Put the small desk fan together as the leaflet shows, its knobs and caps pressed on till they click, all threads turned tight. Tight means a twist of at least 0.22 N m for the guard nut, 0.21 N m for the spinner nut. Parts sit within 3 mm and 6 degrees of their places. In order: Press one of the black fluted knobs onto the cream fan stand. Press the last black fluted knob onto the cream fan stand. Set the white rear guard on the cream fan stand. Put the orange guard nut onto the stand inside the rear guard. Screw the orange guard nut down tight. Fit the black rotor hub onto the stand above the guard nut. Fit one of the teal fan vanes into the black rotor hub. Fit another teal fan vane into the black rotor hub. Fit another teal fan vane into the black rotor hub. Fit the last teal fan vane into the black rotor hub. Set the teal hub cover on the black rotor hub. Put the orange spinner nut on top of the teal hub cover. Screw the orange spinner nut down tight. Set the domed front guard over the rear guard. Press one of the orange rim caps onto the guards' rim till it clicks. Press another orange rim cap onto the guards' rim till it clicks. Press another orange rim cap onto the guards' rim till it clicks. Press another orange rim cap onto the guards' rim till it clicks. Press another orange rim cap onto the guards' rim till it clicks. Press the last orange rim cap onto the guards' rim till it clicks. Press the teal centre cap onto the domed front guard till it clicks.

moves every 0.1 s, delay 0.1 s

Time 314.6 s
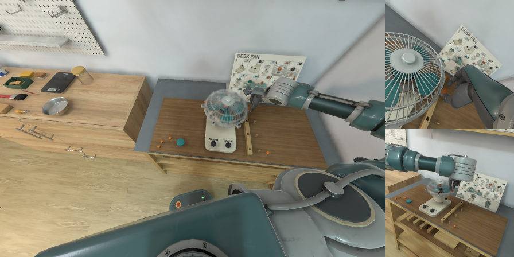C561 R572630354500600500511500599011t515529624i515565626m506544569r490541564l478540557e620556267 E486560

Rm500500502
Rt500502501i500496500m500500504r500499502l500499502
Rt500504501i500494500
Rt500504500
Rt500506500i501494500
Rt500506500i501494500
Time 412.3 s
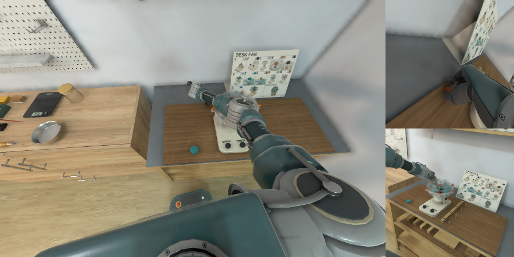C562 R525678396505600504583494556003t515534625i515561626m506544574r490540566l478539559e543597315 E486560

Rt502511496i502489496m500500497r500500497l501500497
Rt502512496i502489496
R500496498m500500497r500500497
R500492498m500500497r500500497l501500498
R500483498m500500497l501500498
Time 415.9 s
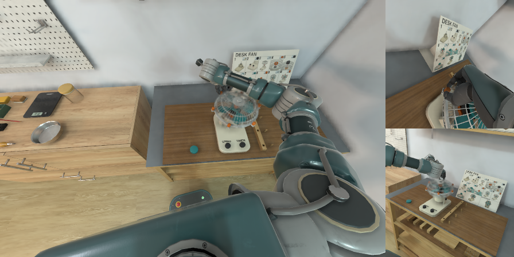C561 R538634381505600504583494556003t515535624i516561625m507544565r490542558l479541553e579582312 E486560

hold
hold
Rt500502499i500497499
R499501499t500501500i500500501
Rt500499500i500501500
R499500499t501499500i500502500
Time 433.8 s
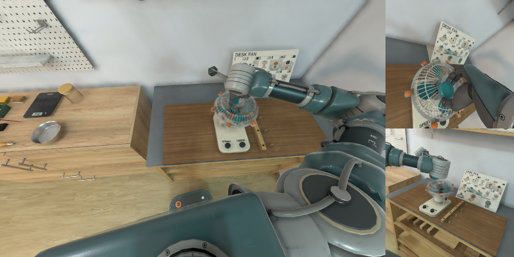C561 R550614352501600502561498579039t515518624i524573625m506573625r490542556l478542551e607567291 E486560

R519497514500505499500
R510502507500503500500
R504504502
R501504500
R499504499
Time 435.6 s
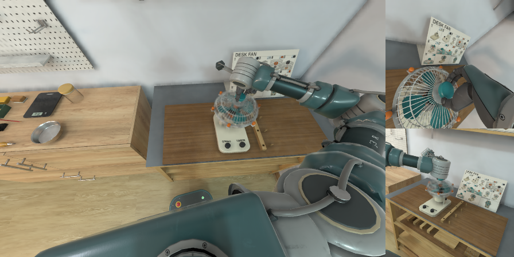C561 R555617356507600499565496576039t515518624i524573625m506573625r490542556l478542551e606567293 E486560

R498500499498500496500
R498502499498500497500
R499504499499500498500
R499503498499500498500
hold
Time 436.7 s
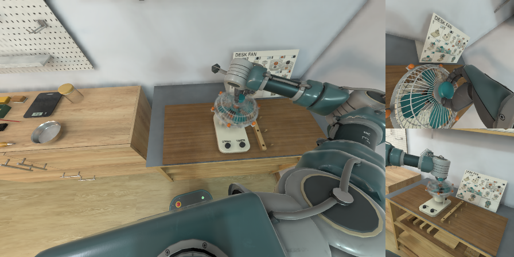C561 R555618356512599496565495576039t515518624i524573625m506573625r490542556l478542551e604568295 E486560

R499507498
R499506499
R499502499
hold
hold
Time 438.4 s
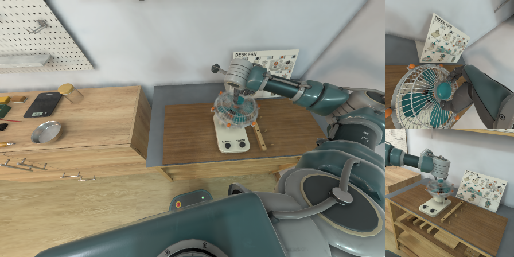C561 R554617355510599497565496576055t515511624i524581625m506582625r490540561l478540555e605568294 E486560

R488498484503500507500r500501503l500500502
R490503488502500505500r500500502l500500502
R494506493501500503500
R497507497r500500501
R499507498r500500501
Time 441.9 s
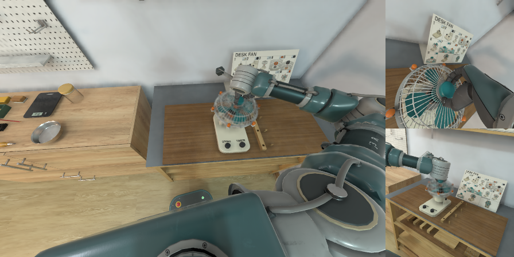C561 R555622356502600502565497576040t515520624i524574625m506575625r490540563l479540557e608568290 E486560

R499495499r500500497l500500498
Rl500500498
Rt502523494r500500497l500501498
hold
Rr500501498l500501498
hold
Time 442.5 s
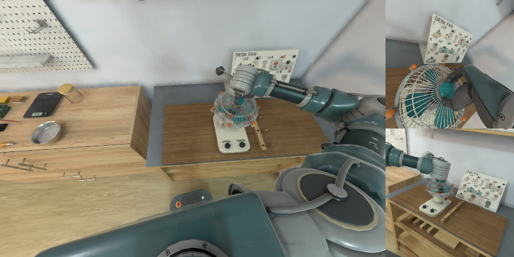C562 R555622356502600502565497576040t515519624i524574626m506575625r490541558l478541552e608568290 E486560

hold
Rt501512498i499494499m500494499
Rt500500499i500499500m500499500r500499501l500500501
Rt500499500i500501500m500501500
Rt500499500i500502500m500502500
R499498498t500499500m500502499
Rt500498500i500503500m500503500
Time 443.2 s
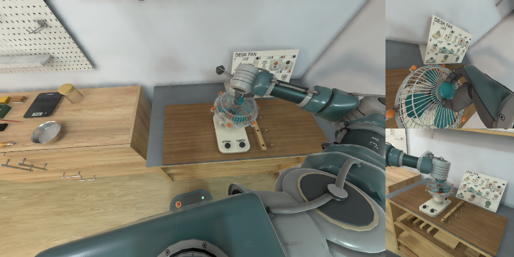C561 R555621356502600502565497576044t515517624i525576626m506577625r490540559l478541553e608568290 E486560

Rt500493500i500508500m500508500r500500502l501499502
Rt500488500i499513500m500513500r500500503l501499504
Rt500484500i499516500m500516500r500499504l500500503
Rt500482500i499517500m500518500r500500502l500500503
Rt500482499i500514500m500517500r500500502
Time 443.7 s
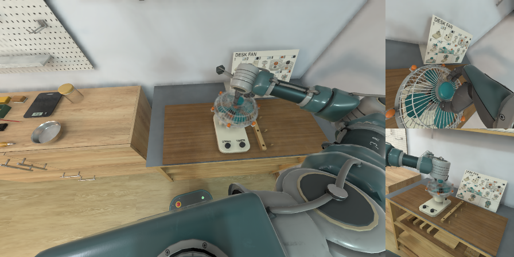C561 R555621356502600502565497576074t515503624i524592626m506592625r491539562l479540556e608568290 E486560

Ri500509499r500500502l500500502
Ri500506499
Rr500500502l500500501
Rr499501502l501499501
hold
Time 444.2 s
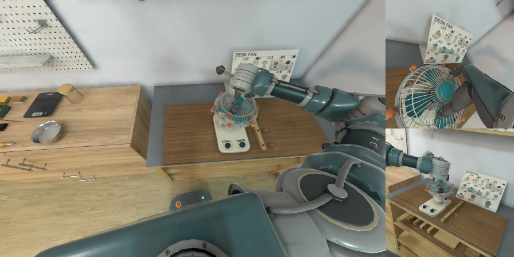C561 R555621356502600502565497576096t515488623i524605624m506606625r491539565l478540559e608568290 E486560

Rr500501501l500499501
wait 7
R499495499
R499489499
R499481499
R499475498
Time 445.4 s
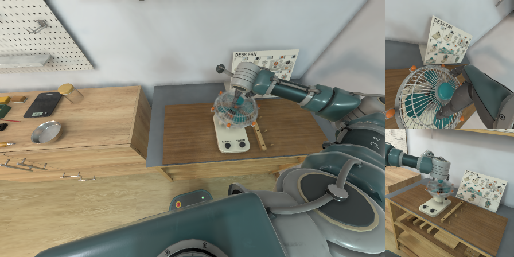C561 R555618356502600502565497576096t515488623i524606624m506606625r490540566l478539560e608567290 E486560

R499470496e503488499
R500465492
R503465483
R505471473
R506478469
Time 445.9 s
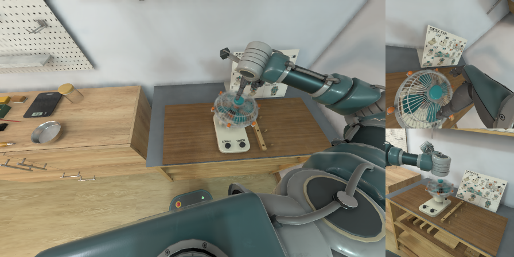C561 R556601351502600502565497576096t515488623i524606624m506606625r490540566l478539560e611561287 E486560

R505484471
R504489477
R502493484
R501496490
hold
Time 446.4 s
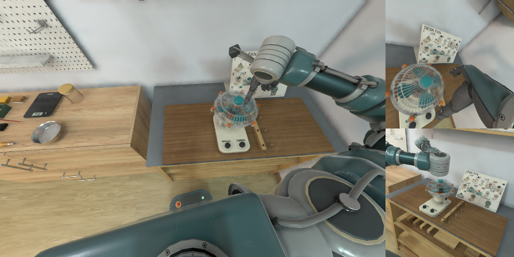C561 R559595340502600502565497576096t515488623i524606624m506606625r490540566l478539560e615558281 E486560

hold
hold
hold
hold
hold
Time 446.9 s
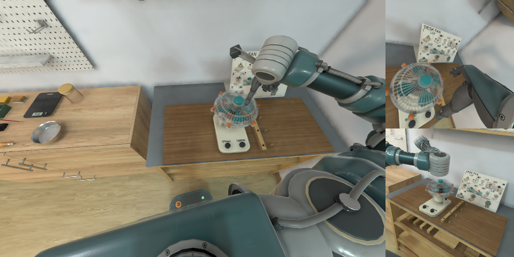C561 R559595339502600502565497576096t515488623i524606624m506606625r490540566l478539560e615558281 E486560

hold
hold
hold
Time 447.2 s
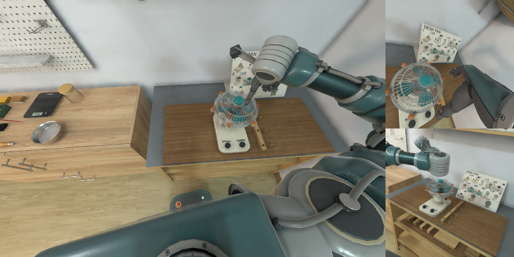C561 R559595339502600502565497576096t515488623i524606624m506606625r490540566l478539560e615558281 E486560

hold
hold
hold
hold
hold
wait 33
done
